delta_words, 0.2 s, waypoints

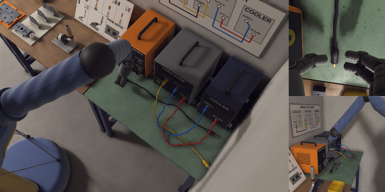R -124 1425 827, -12 99 7, -48 0 -88, 37, tips 0 -33 161, 15 27 160, -15 27 160. Base. Camera 2281, -1 90 45, 100 1 0

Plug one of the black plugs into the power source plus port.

R right 1 down 12 tipaway 0 close 7t500506496i500497499m500497499 B500500500
